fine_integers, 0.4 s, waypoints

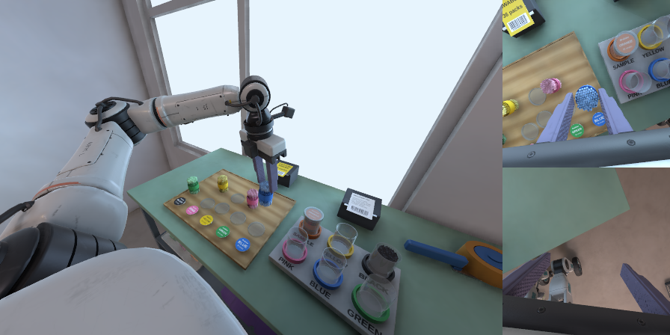R 330 -400 273, 0 0 -100, -42 -91 1, 128. L 445 333 201, 20 -2 -98, -13 -99 -1, 45. Base. Camera 131 66 503, 58 63 -52, 73 -68 0
32972,-39960,27274,30630,-6743,-13,12800,44493,33337,20101,31167,-1995,3221,4495,0,0,0

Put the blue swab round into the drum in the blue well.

32951,-39981,27314,30642,-6746,-9,12800,44564,18662,20096,30952,-2956,3216,4192,-2,0,1
